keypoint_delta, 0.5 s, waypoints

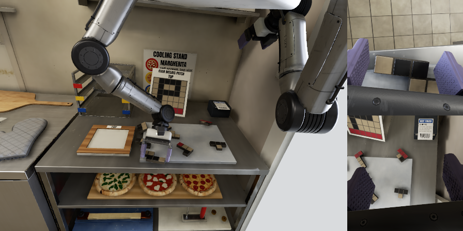R 313 45 731, -16 67 72, 97 -5 26, 94. L -27 470 527, -9 78 -62, -99 0 15, 89. Base. Camera 516, 4 47 88, 100 -9 0

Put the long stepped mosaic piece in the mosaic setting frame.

R499500500 L500502499525500498475500506 B500500500
